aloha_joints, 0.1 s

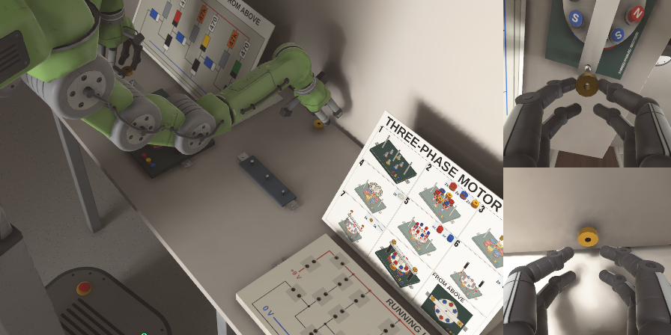R joints 9 30 7 57 155 77 77, 713 -308 832, 46 -13 -88, 28 96 0, 31, tips 18 -23 146, 18 24 146, -18 24 147, -18 -23 146. L joints -9 -24 70 69 117 151 128, 447 138 923, 0 0 -100, -100 -2 0, 23, tips 18 19 147, 18 -20 147, -18 -15 145, -18 16 145. Torso joints 743. Base. Camera -352 -910 2005, 52 41 -75, 62 -78 0
[-0.161, -0.424, 1.216, 1.201, 2.046, 2.639, 2.228, 0.18, 0.018, 0.019, 0.147, 0.018, -0.020, 0.147, -0.018, -0.015, 0.145, -0.018, 0.016, 0.145, 0.149, 0.519, 0.126, 0.990, 2.697, 1.340, 1.338, 0.25, 0.018, -0.023, 0.146, 0.018, 0.024, 0.146, -0.018, 0.024, 0.147, -0.018, -0.023, 0.146, 0.743, 0.000, 0.000, 0.000]

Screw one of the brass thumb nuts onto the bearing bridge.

[-0.160, -0.425, 1.216, 1.203, 2.049, 2.639, 2.225, 0.06, 0.018, 0.010, 0.144, 0.018, -0.007, 0.143, -0.018, -0.009, 0.143, -0.018, 0.009, 0.143, 0.149, 0.518, 0.126, 0.991, 2.698, 1.341, 1.337, 0.25, 0.018, -0.023, 0.146, 0.018, 0.023, 0.146, -0.018, 0.024, 0.147, -0.018, -0.023, 0.146, 0.743, 0.000, 0.000, 0.000]
